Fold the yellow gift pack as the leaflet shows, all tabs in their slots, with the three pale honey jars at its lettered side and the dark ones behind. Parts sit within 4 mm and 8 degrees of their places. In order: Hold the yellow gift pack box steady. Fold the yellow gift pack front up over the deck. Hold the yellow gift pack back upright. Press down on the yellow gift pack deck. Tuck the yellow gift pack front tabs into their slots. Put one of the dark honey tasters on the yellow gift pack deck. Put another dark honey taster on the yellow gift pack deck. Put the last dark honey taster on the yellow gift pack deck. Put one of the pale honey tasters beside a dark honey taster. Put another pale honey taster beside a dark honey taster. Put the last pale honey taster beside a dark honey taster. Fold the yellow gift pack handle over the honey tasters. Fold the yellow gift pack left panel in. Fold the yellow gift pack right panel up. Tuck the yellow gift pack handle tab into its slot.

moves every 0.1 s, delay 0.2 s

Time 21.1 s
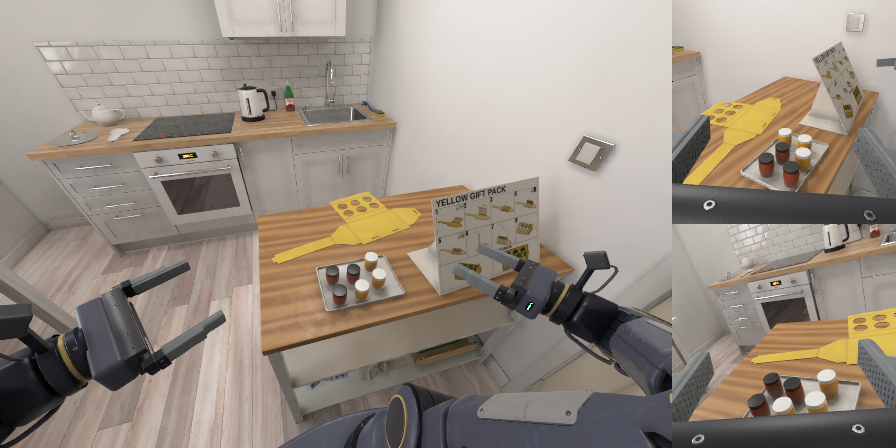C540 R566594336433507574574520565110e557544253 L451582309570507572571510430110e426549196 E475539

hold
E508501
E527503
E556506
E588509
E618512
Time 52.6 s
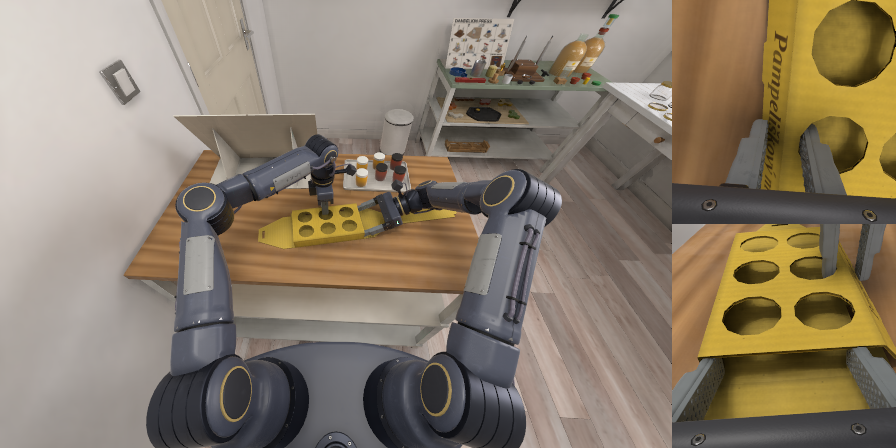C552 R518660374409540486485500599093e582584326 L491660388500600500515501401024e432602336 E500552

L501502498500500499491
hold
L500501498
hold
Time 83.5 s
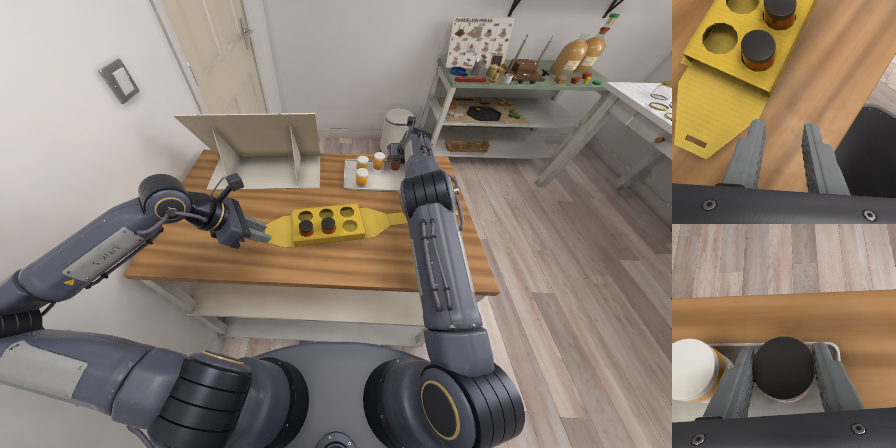C552 R560652448500575566600500500042e545590334 L457629340551582527547500412028e371600274 E500552

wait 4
R498478497500494500500
R495459492500488500500
R487460479500484500500
R478479465500483500500
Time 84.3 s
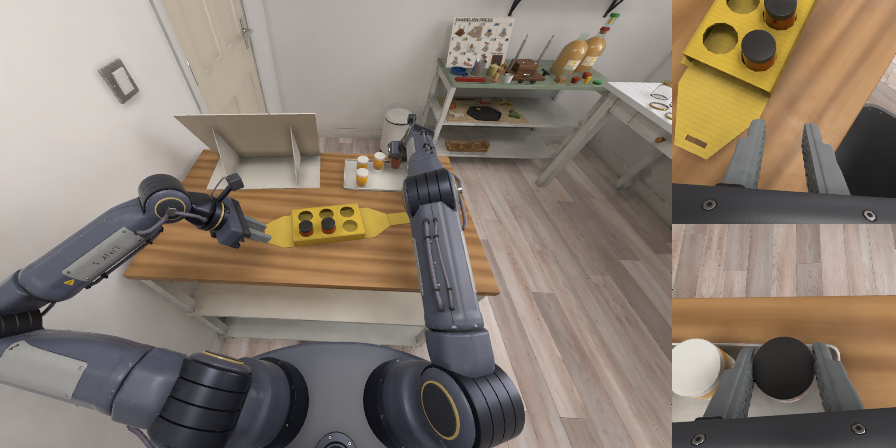C552 R560647447497575566600500506042e546589333 L457629340551582527547500412028e371600274 E500552

R471492456500482500500
R469498452500482500500
R469501450499482500500
R470502451499482500500
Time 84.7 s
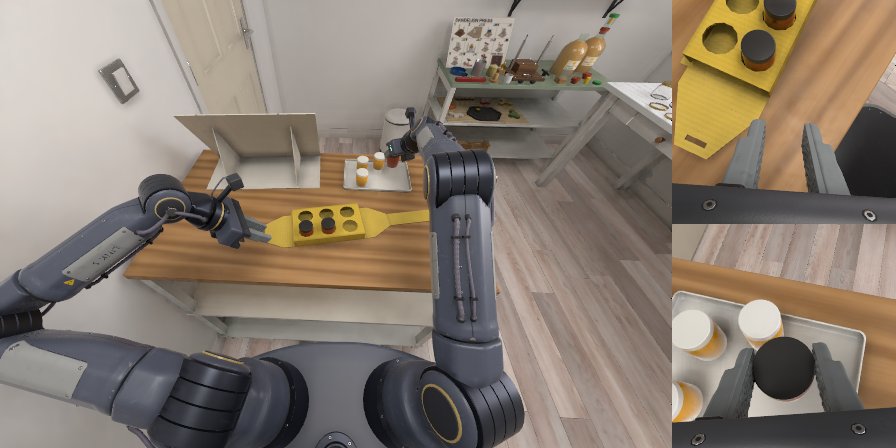C552 R550639433481575563595499530042e549571324 L457629340551582527547500412028e371600274 E500552

R470502451499482501500
R471502451499483501500
R471501450500482500500
R470502450500482500500
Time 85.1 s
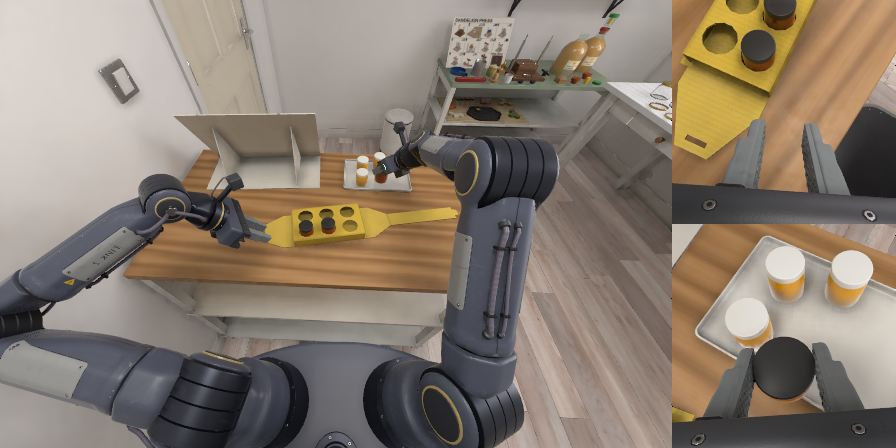C552 R537640413466575556585500553042e555558313 L457629340551582527547500412028e371600274 E500552

R471502451499483500500
R471502450499482500500
R472501451500482501500
R472502451500483501500
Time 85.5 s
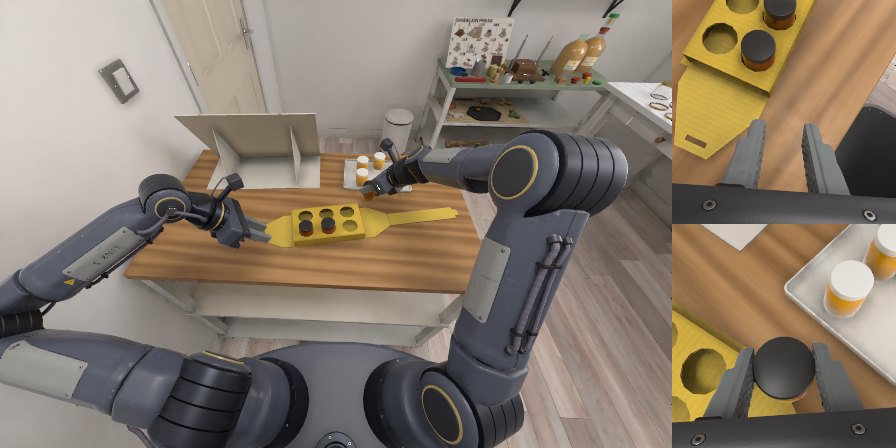C552 R525641392453575546569499572042e561551304 L457629340551582527547500412028e371600274 E500552

R471502451499483500500
R473502453499483500500
R484500470500489500500
R495499489
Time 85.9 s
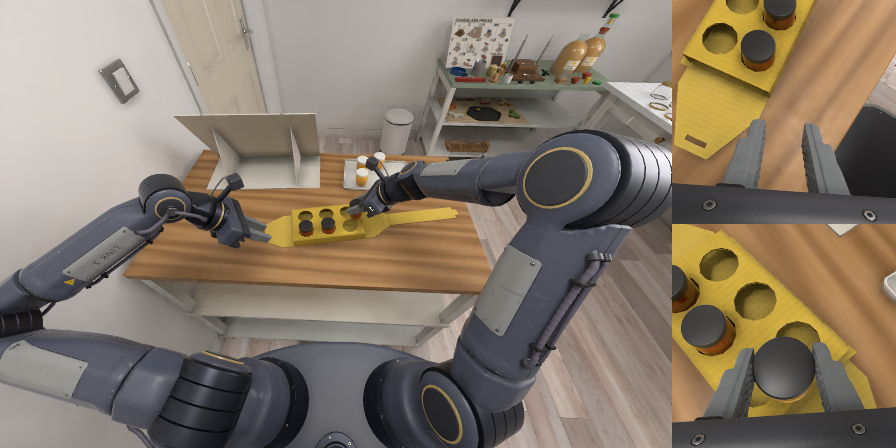C552 R512642372443575532549500587042e565547297 L457629340551582527547500412028e371600274 E500552

hold
R501500500
hold
hold
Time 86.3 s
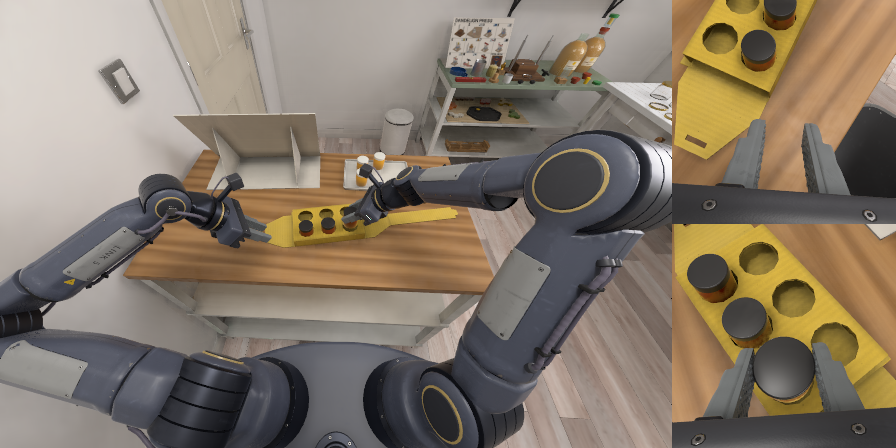C552 R509642367441575529543499590042e565546295 L457629340551582527547500412028e371600274 E500552

R501509499
R501519499
R500522499
R501519499
R501512499
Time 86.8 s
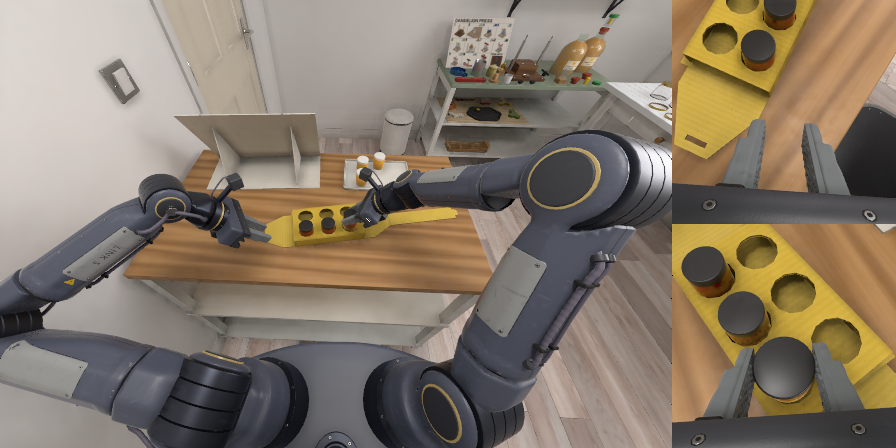C552 R509646367441575529543500590042e566548298 L457629340551582527547500412028e371600274 E500552

R501506499500500500513
R501502500
hold
R501500499
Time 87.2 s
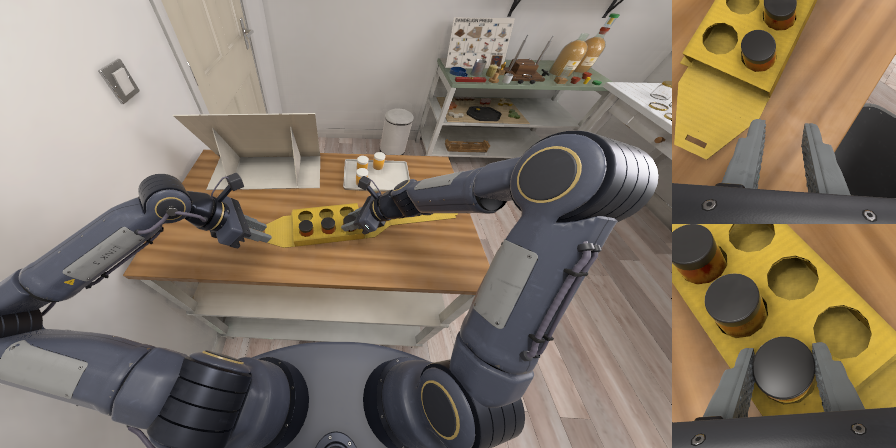C552 R509652367441575529543500590042e567551302 L457629340551582527547500412028e371600274 E500552

hold
hold
hold
R507478497500503500500
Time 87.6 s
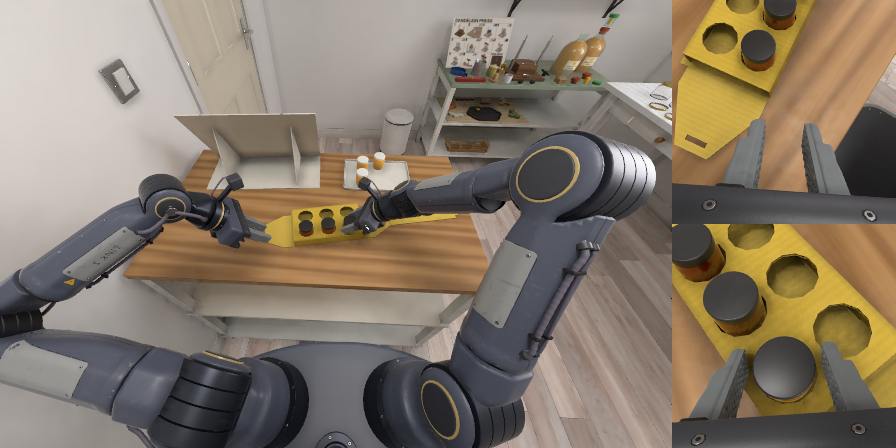C552 R510653367441576529543500590055e567551302 L457629340551582527547500412028e371600274 E500552

R514459497499506500500
R516460510499511500500
R514479529499516499500
R512493546499518499500
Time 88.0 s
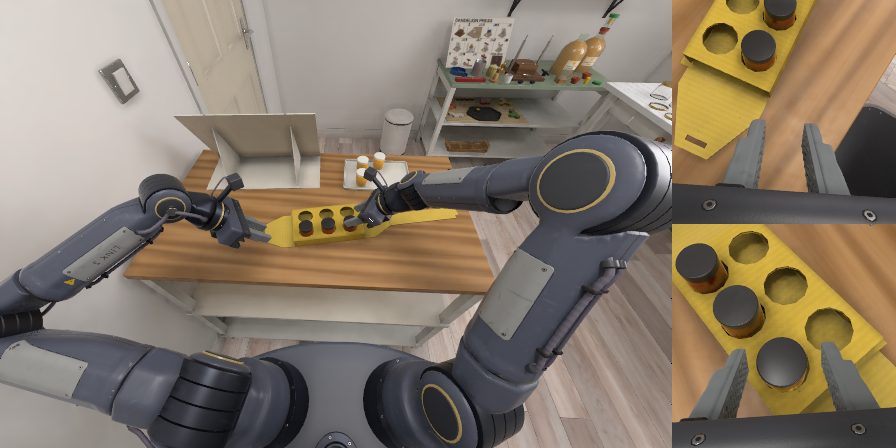C552 R513642367443576532548500587055e567546295 L457629340551582527547500412028e371600274 E500552

R511499553498518499500
R511502556499518498500
R511502557499518498500
R511502556499518499500
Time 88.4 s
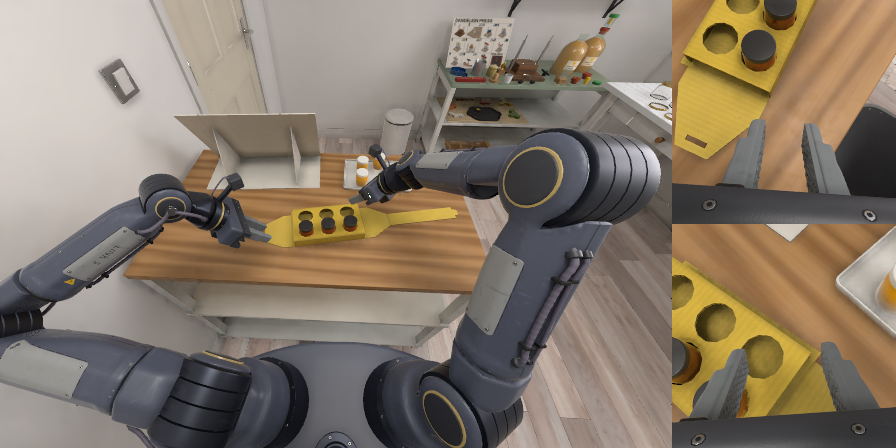C552 R518639386454578543569501572055e559547297 L457629340551582527547500412028e371600274 E500552

R512502555499519499500
R512502556500519498500
R511502551500517498500
R507502532500511499500
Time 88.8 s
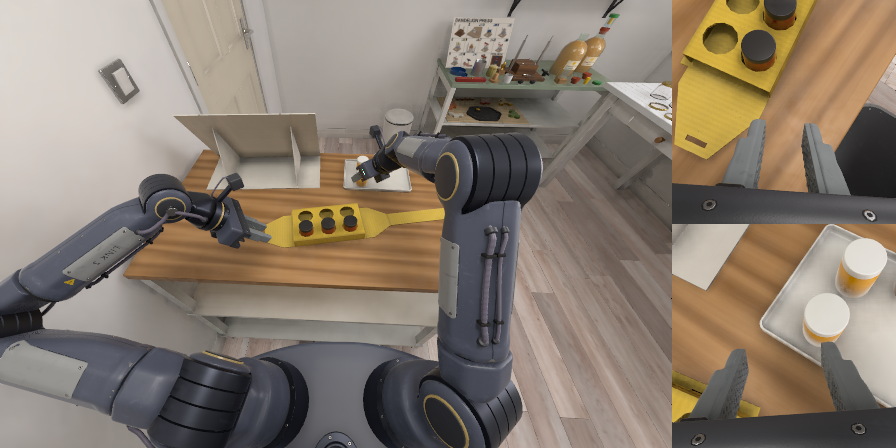C552 R523640410468580551586501552055e546555309 L457629340551582527547500412028e371599274 E500552

R504501512
hold
hold
R499513502
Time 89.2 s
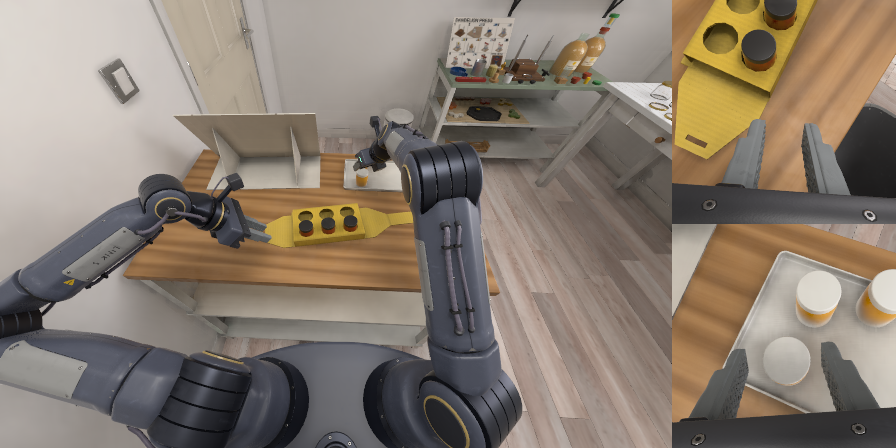C552 R525641422476580555591500540055e538564317 L457629340551582527547500412028e371600274 E500552

R498525506
R498528507
R499520505501500500460
R499512501501500501460
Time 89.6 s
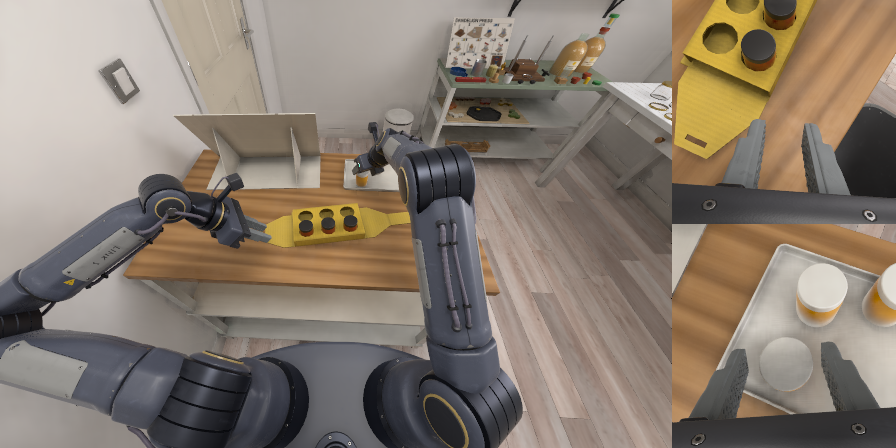C552 R524648423476580555591500540055e538567319 L457629340551582527547500412028e371600274 E500552

R500505499500500501460
R501501499500500500500
hold
R501499499500500500460
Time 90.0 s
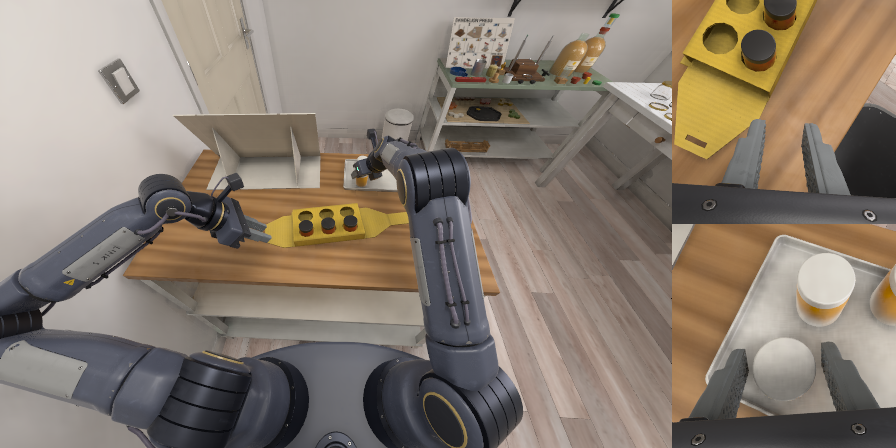C552 R524652424475580555591500540049e538570322 L457629340551582527547500412028e371600274 E500552

R501499499500500500490
R501499499500500500490
R501499499500500500490
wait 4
R499479497500497500500
R495460494500494500500
R483460483501492500500
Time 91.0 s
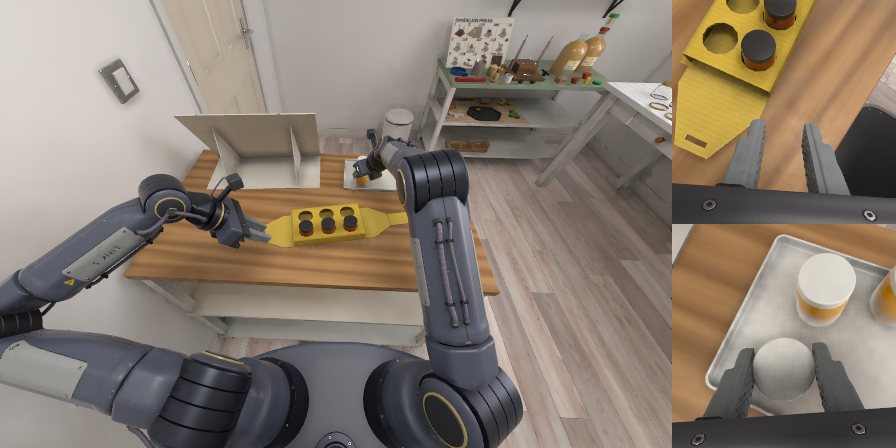C552 R524652424476580555591500540042e538570322 L457629340551582527547500412028e371600274 E500552

R471478471500490500500
R463493464500489500500
R462499463500490500500
R461502462500490500500
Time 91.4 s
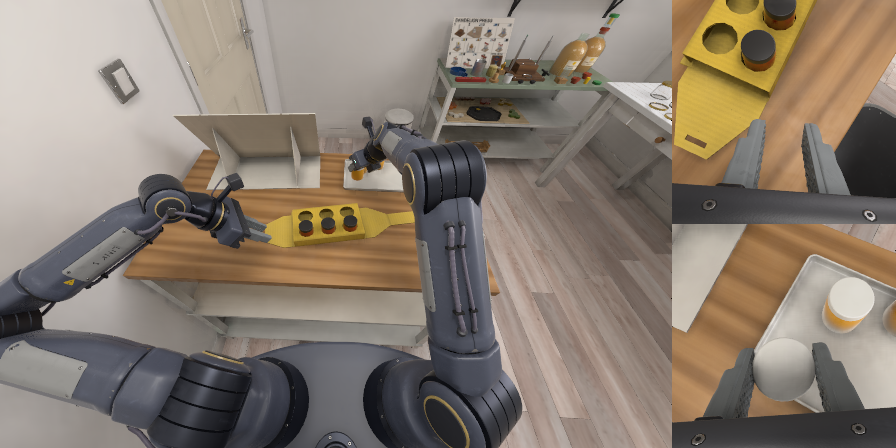C552 R517640418470580552586500550042e538562315 L457629340551582527547500412028e371600274 E500552

R462502462500490500500
R462502462499489500500
R462502462499489501500
R462502462500489501500
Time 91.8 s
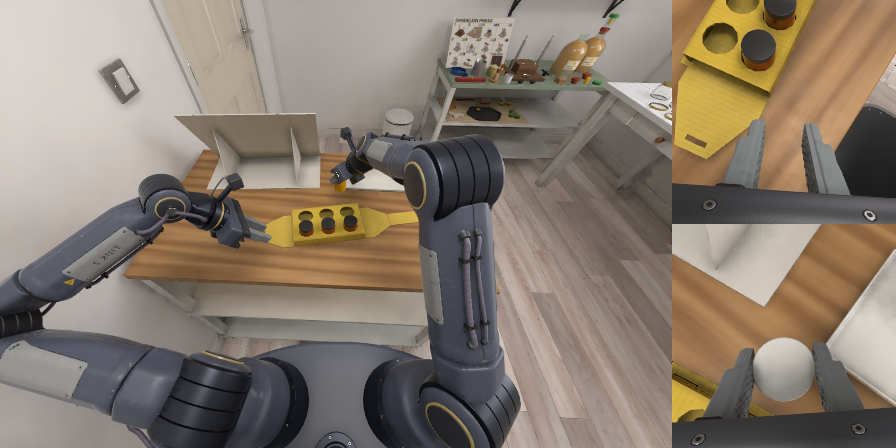C552 R501640403463580548578499562042e536555307 L457629340551582527547500412028e371600274 E500552

R462502462500490500500
R461502462500490500500
R464502464500490500500
R478501477
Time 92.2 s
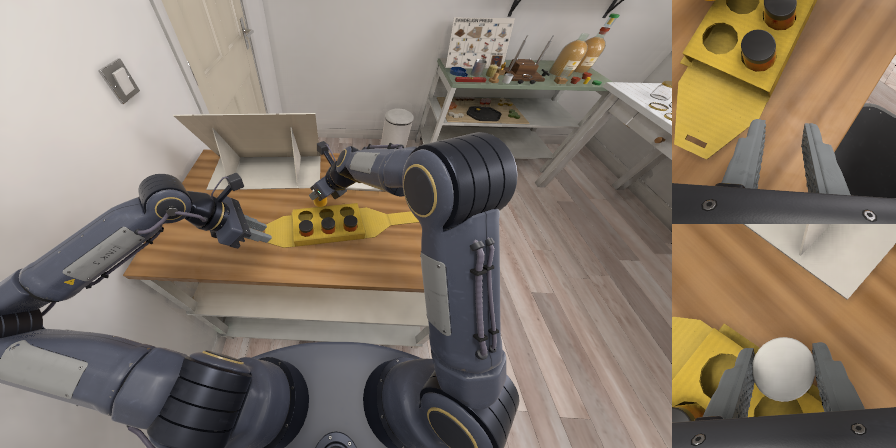C552 R484642387456580541568500574042e534551302 L457629340551582527547500412028e371600274 E500552

R492499490
hold
hold
hold
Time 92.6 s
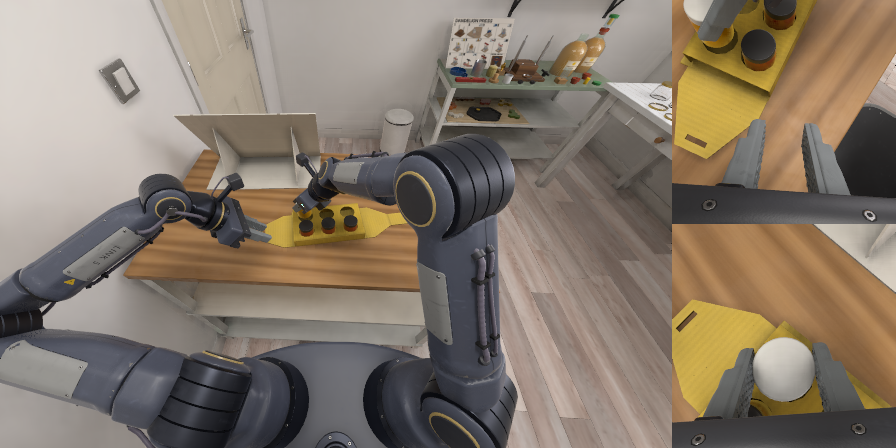C552 R474643378453580537561499579042e531550299 L457629340551582527547500412028e371600274 E500552

hold
R501499500
hold
R502499500
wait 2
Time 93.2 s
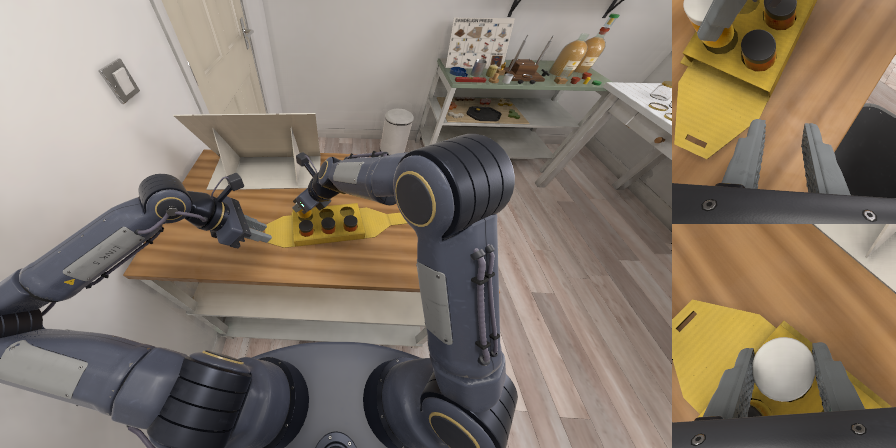C552 R474643378453580537561500579042e531550299 L457629340551582527547500412028e371600274 E500552

hold
R501508498
R501517498
R501521499
R500518499
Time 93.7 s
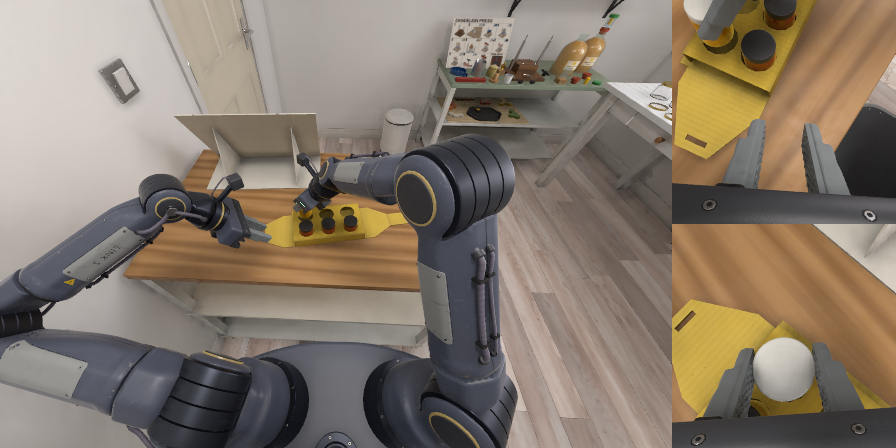C552 R474644378453580537561500579042e531551300 L457629340551582527547500412028e371600274 E500552

R500512499
R501507499500499500513
hold
R501500499
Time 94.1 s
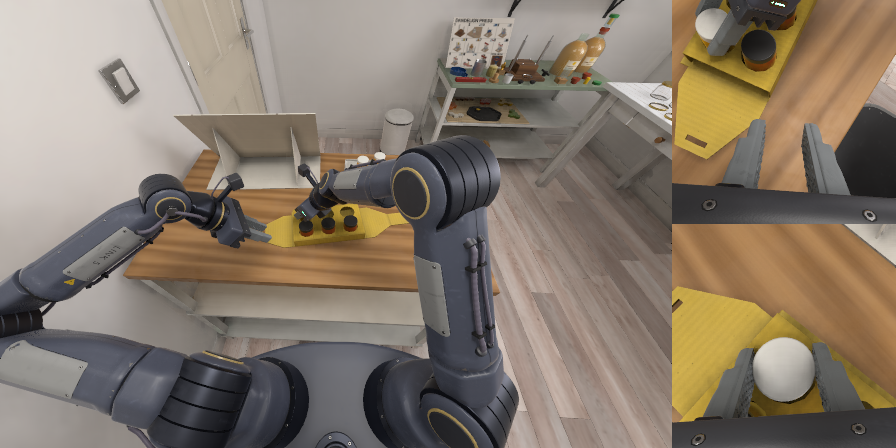C552 R474651378453580537561500579042e532554304 L457629340551582527547500412028e371600274 E500552

hold
hold
hold
R501500499
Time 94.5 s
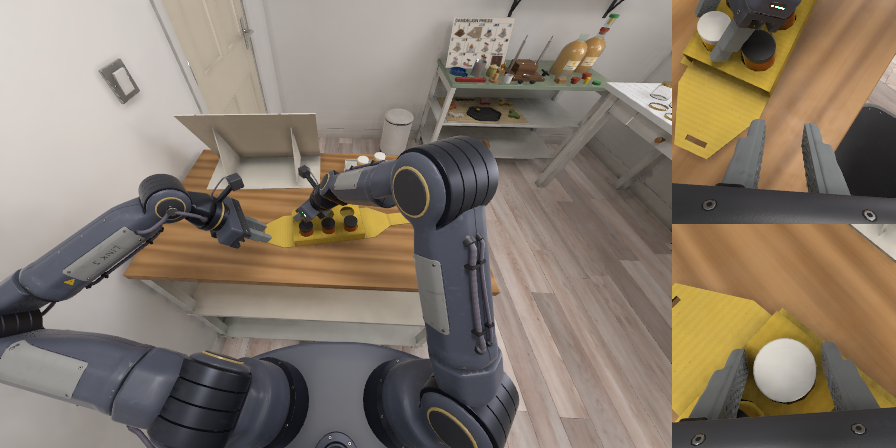C552 R474652378452580536560500580055e532554305 L457629340551582527547500412028e371600274 E500552

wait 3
R507478495500502501500
R513459495500504501500
R522460508501507501500
R530476526501510500500
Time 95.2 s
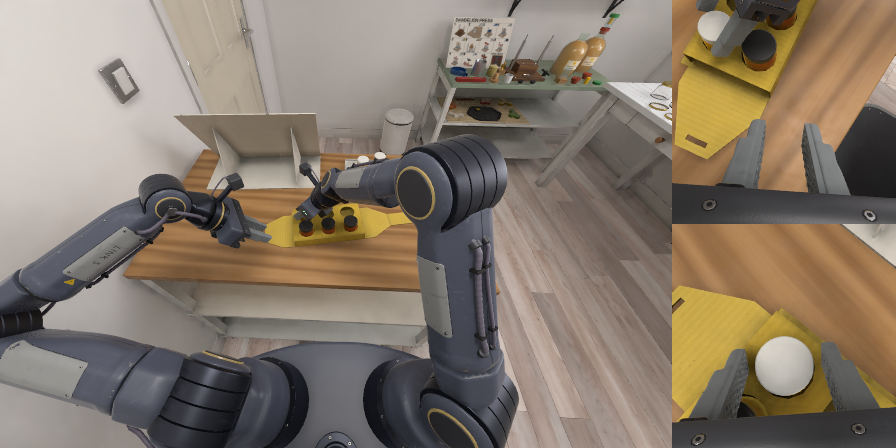C552 R476647377452580537562500579055e532552303 L457629340551582527547500412028e371600274 E500552

R534492538501512500500
R535499542501511500500
R535501544501511501500
R536501545501511501500
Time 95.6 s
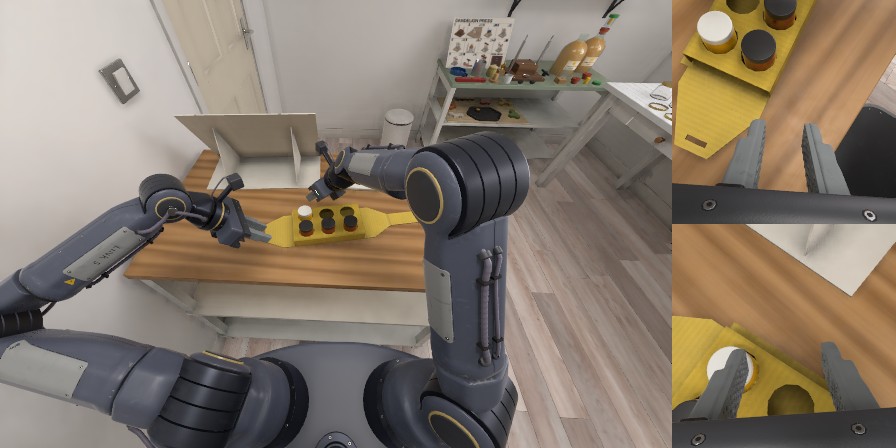C552 R488639388458579544572500569055e534549299 L457629340551582527547500412028e371600274 E500552

R535501544501511501500
R536501545501511500500
R535501544501511500500
R534501543501510501500
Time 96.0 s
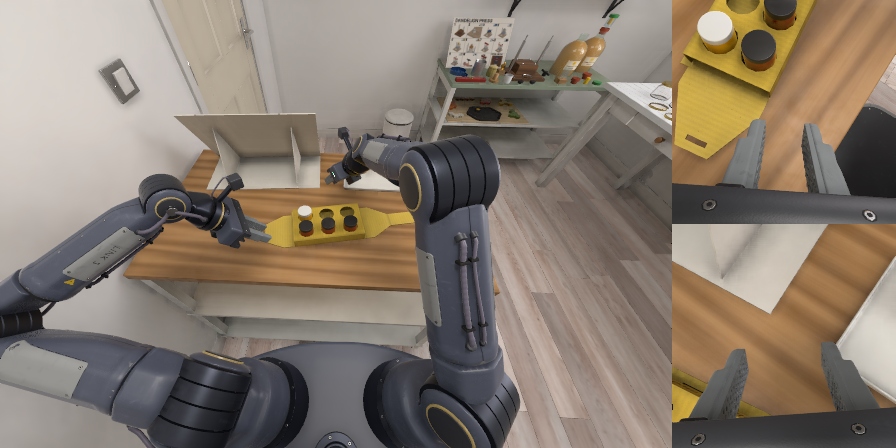C552 R502640407465578551582500557055e534555307 L457629340551582527547500412028e371600274 E500552

R535501543502510501500
R536501544502511501500
R535501544502511501500
R533501540501510500500
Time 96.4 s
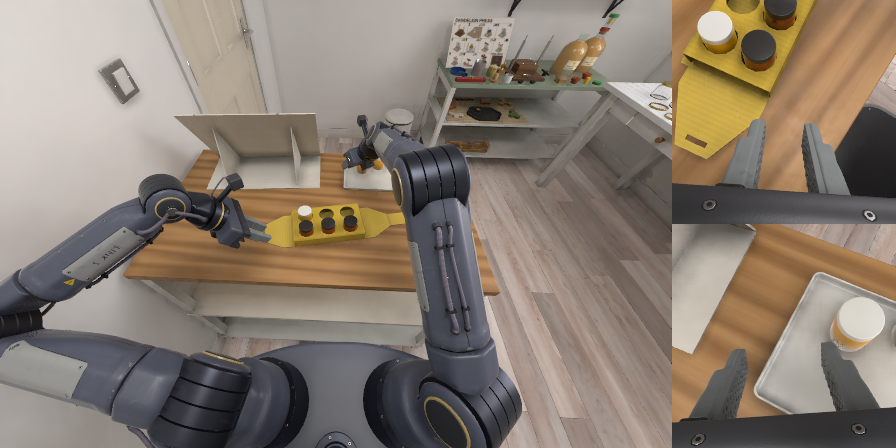C552 R516640426472578557590500544055e535565318 L457629340551582527547500412028e371600274 E500552

R522500526501507500500
hold
hold
hold
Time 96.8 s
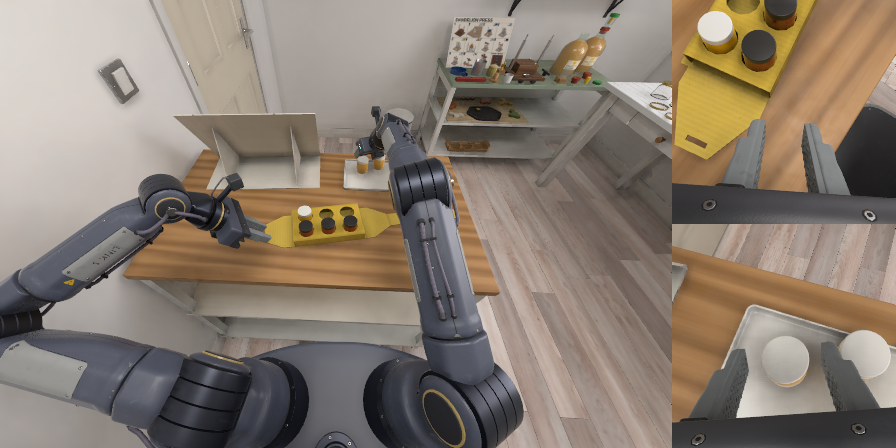C552 R527641440479577560594500533055e537579327 L457629340551582527547500412028e371600274 E500552

hold
hold
R499512503
R498524507
R498529508
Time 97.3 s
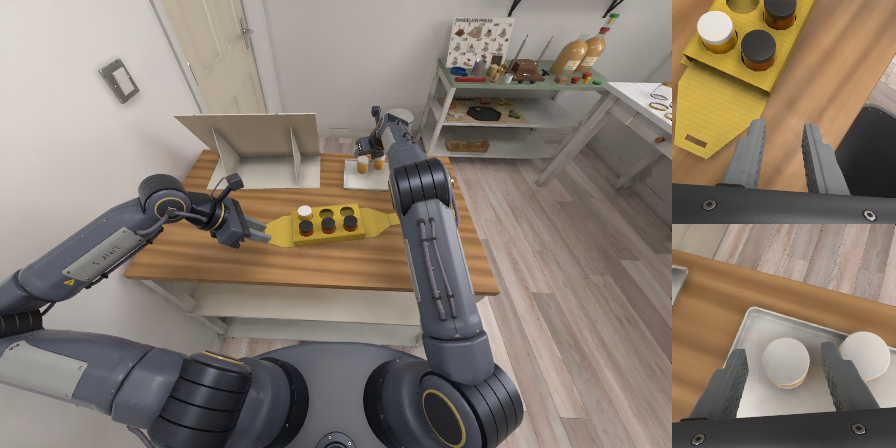C552 R527641440479577561594500533055e537578327 L457629340551582527547500412028e371600274 E500552

R499521505500500500460
R500511502500500500460
R501504499500500500460
R501500499
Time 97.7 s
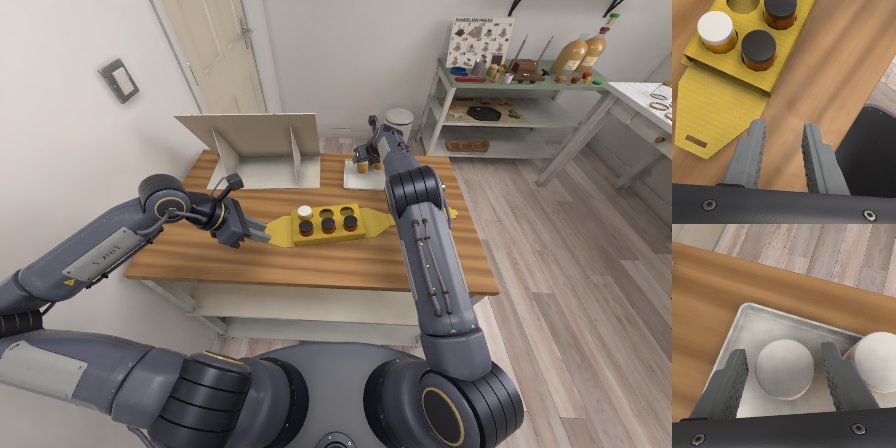C552 R526651443479577560594500533055e537586331 L457629340551582527547500412028e371600274 E500552

hold
R501499499501500500460
R501499499501500500490
R501499499500500500490
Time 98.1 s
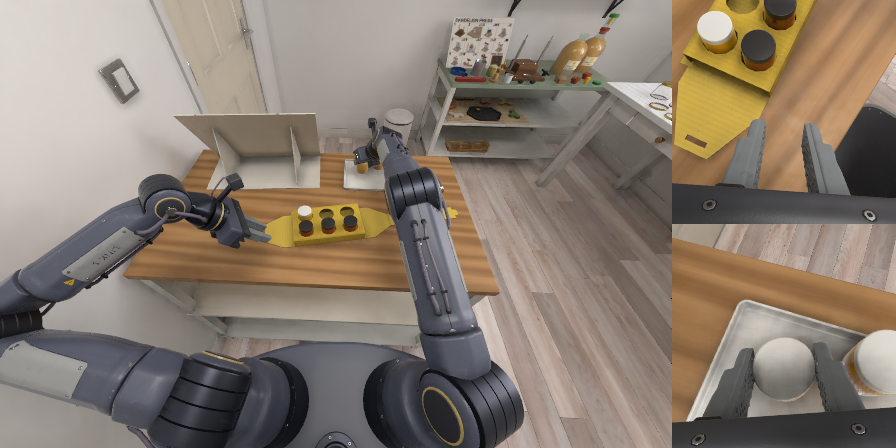C552 R526652443479577560594500533043e537587331 L457629340551582527547500412028e371600274 E500552

R501500499500500500490
hold
hold
R499478496500497500500
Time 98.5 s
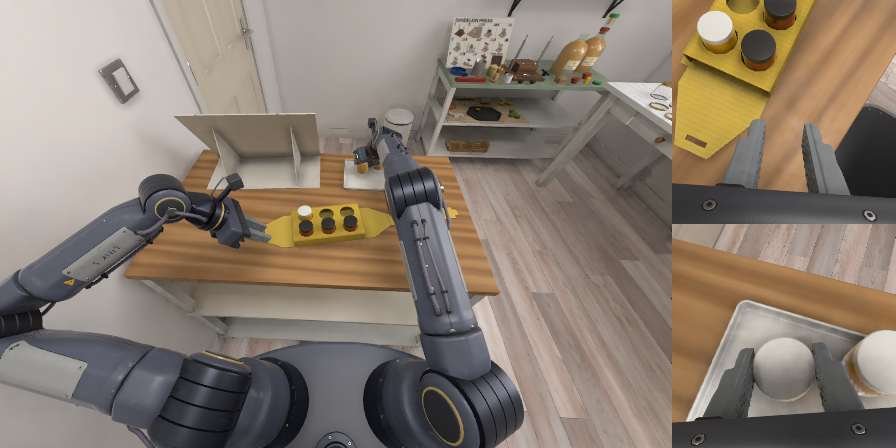C552 R526652443479577561594500533042e537587331 L457629340551582527547500412028e371600274 E500552

R496459491500493500500
R487458477500490500500
R479479461500489500500
R473493451500488501500
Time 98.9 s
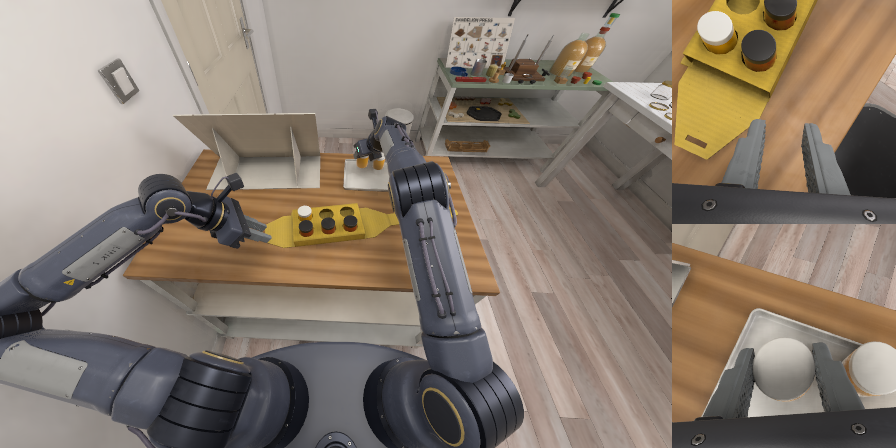C552 R525642441475577560592499539042e538582329 L457629340551582527547500412028e371600274 E500552

R473499448500487501500
R473502449499487500500
R473502450499488500500
R473503449499488500500
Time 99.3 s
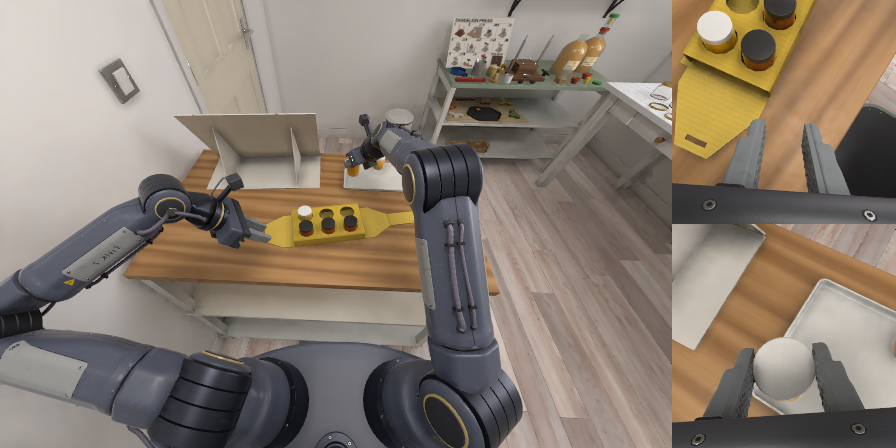C552 R514639421465576555584500554042e539565318 L457629340551582527547500412028e371600274 E500552

R474502449500488500500
R474502450500488500500
R474502450500489500500
R474502450499489500500
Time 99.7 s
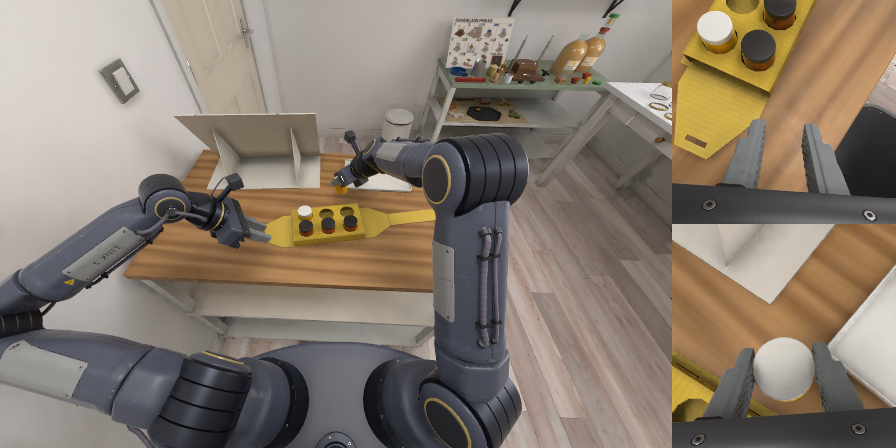C552 R502641401457576548573499568042e542555309 L457629340551582527547500412028e371600274 E500552

R476502452499489500500
R485501470500492500500
hold
hold
